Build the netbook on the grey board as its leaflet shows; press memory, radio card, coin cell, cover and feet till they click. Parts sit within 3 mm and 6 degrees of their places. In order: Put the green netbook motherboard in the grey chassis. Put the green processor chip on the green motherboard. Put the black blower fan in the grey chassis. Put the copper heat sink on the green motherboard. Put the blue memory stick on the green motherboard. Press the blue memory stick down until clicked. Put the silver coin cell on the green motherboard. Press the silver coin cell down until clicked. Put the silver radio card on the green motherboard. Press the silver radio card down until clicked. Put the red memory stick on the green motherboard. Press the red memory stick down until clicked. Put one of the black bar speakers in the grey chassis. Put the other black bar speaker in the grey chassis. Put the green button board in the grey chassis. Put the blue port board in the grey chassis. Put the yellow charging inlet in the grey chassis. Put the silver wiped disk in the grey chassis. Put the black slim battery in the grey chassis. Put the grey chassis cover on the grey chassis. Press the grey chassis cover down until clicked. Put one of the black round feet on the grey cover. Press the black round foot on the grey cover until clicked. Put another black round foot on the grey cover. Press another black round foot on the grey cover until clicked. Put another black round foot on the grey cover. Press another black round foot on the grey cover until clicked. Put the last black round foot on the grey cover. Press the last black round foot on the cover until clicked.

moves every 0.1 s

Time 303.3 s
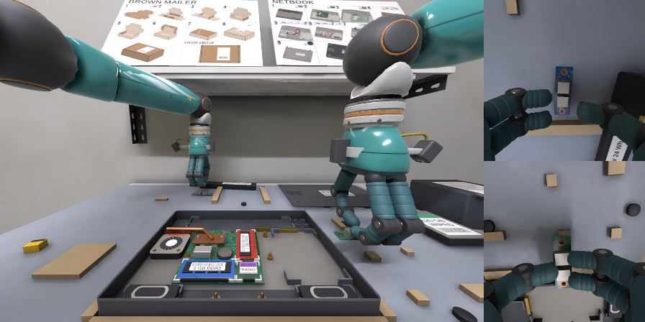C508 R539529301500600499500499400008t500486630i512511631m488511631e610453285 L471530369500600500507500600022t500520630i512481631m488481631e434467304 E500508

R442500477500500501500e453504533
R443499478500499501500
R444500478
R447501479
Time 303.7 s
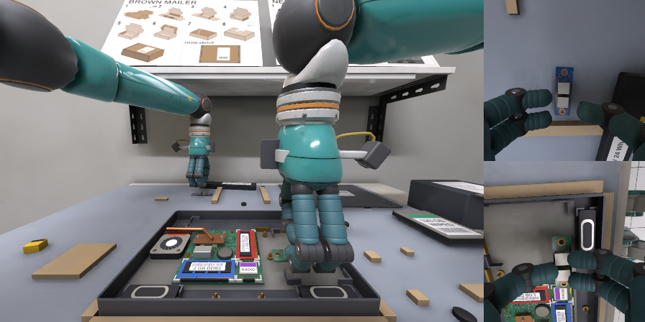C508 R514528291500600499501499400008t500486630i512511631m488511631e587455299 L471530369500600500507500600022t500520630i512481631m488481631e434467304 E500508

R454503482
R469506488
R484508494
R495507498e493501501
